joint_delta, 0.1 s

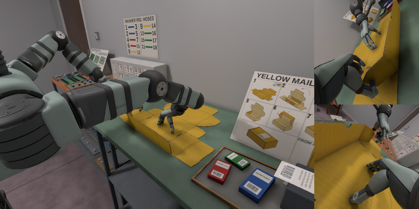R joints 96 -2 -2 42 -60 -38 -36, 564 -36 864, -13 6 -99, 8 100 5, 81, tips 13 -12 102, 18 89 104, 3 89 105, -11 90 102. L joints 125 33 17 111 -10 7 -66, 517 146 897, 13 -12 -98, -72 67 -18, 31, tips 13 -10 91, 13 -69 91, 5 -37 62, -9 -34 55. Torso joints 725. Base. Camera 79 -575 1317, 58 70 -41, 75 -66 -6

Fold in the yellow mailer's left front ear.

R469500509479513478501493t503506501m501488503 L477469517433473402466499t500500500i499499501m500499500r500499500 T499 B500500500
